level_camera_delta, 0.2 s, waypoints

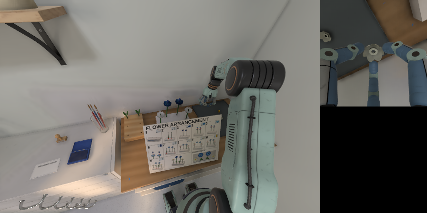R 337 563 570, 0 100 2, -66 -1 75, 36, tips 0 -27 146, 23 13 146, -22 12 147. Base. Camera 1509, 0 72 69, 100 0 0

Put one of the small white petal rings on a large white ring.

R456476478499486500485t500501500i498499499m502499499 B500500500
